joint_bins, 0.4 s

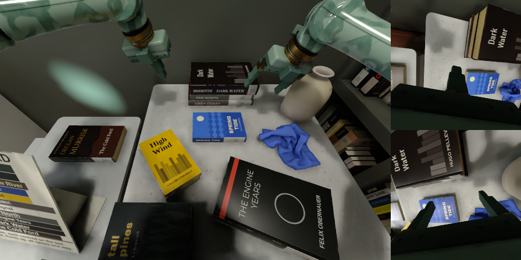R joints 103 32 -76 80 115 -95 66, 668 -136 886, 22 30 -93, 19 -95 -26, 99. L joints 120 38 -98 87 120 -86 78, 653 181 909, 27 -18 -95, 4 -98 20, 0. Torso joints 167. Base. Head 9 52. Camera 223 11 1191, 61 9 -78, 15 -99 0

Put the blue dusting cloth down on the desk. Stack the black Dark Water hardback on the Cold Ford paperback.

123 86 157 39 118 157 43 255 109 68 137 23 135 123 92 0 128 128 128 128 128 128
